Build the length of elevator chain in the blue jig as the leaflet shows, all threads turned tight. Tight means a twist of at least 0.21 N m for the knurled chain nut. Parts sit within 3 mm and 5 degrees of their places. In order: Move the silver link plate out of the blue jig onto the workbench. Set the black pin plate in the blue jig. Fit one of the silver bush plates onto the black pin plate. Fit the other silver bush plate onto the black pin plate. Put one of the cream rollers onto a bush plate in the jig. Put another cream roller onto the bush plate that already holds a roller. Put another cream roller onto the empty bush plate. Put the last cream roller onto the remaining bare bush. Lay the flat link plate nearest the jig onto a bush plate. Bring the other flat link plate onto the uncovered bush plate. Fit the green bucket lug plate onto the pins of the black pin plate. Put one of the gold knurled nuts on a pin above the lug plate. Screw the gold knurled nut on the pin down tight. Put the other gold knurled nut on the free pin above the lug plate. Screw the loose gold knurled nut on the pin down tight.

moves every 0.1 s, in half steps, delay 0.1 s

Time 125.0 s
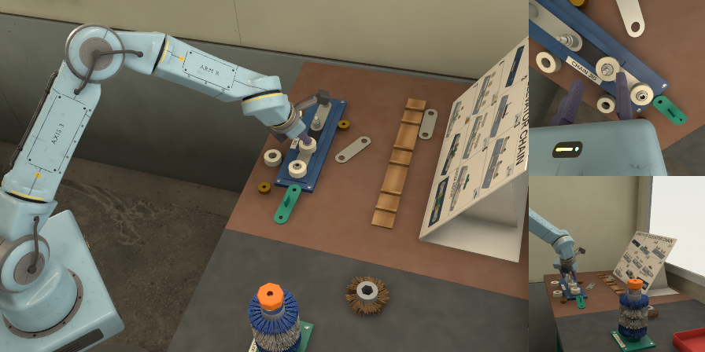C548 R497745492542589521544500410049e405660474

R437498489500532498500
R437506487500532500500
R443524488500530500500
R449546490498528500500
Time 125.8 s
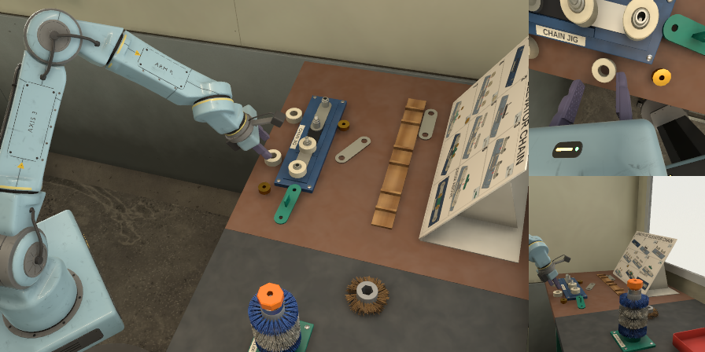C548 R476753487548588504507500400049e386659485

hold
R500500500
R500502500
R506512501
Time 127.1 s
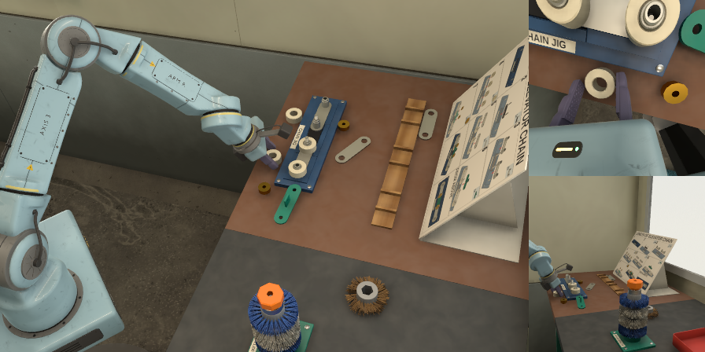C548 R479762488548588504507500400049e392664486

R500500500500500500460
R500500500500500500490
R500498500500500500490
R504482502500500500490
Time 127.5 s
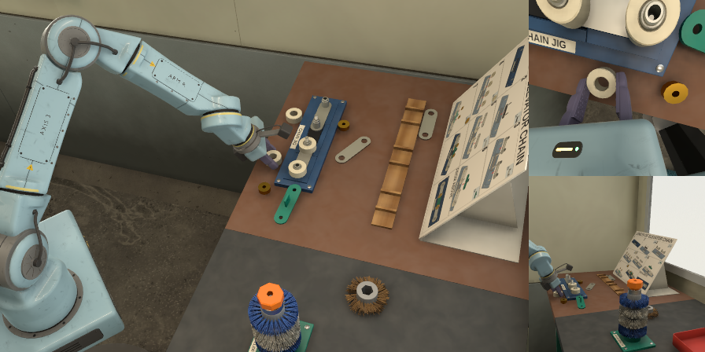C548 R479762488548588504507500400038e392664486

R509460507500498500500
R522440519500496500500
R539430530500492498500
R557440545498488500500
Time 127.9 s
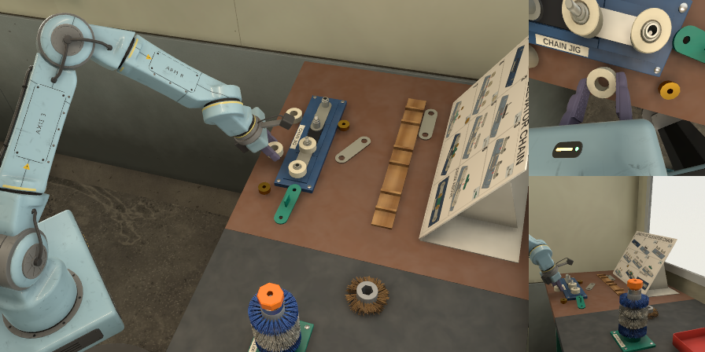C548 R483752491548588505509500400038e389663486

R571460554500486500500
R578482559500486500500
R578494561500486500500
R565504551500488498500
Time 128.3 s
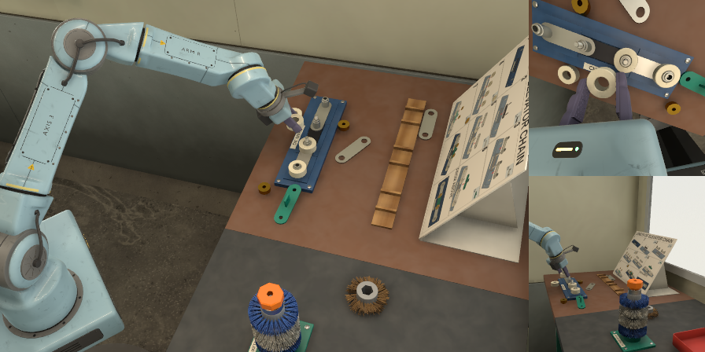C548 R496744501547588508518500402038e396669487

R550508540502490498500
R528506523
R509504509502496500500
R500500500500498500500
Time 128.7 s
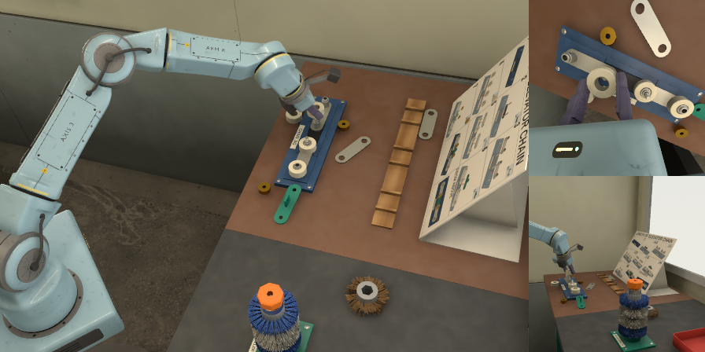C548 R507746510546588512525500403038e406677487

hold
R500500500
R500502500500500498500
R500506500500500496500
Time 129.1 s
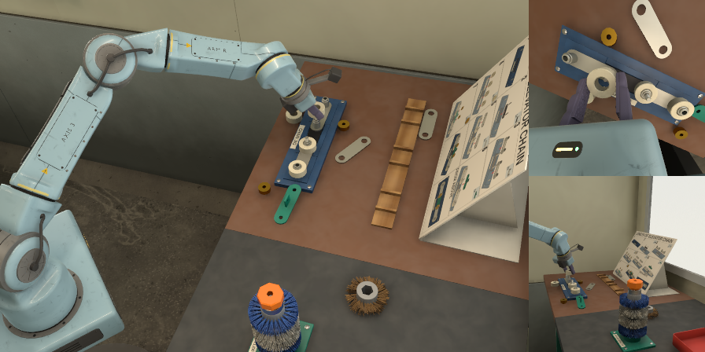C548 R507746509546588512525500403038e406677487

R500510500
R500512500
R500512500
R500512500
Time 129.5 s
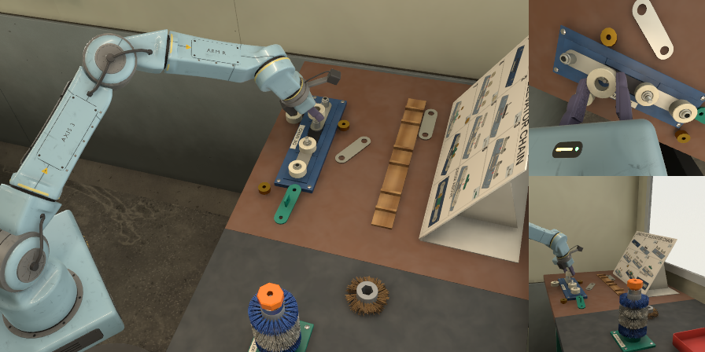C548 R507747509548587512525499403038e406678488

R500512500
R500512500
R500512500
R500512500
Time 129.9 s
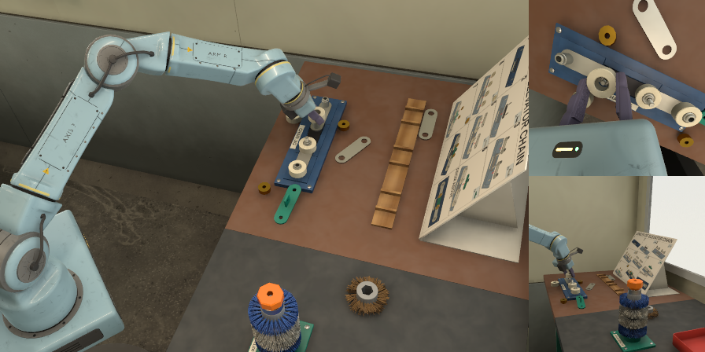C548 R507750510548587512525499403038e406679488

R500510500
R500510500
R500512500
R500512500
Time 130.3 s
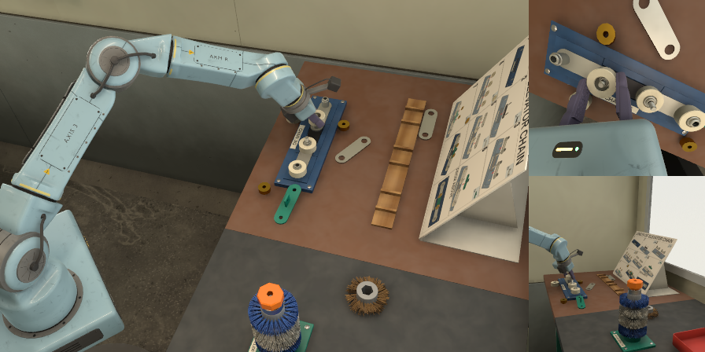C548 R507753509548587512525500403038e407680489

R500512500
R500510500
R500512500
R500512500
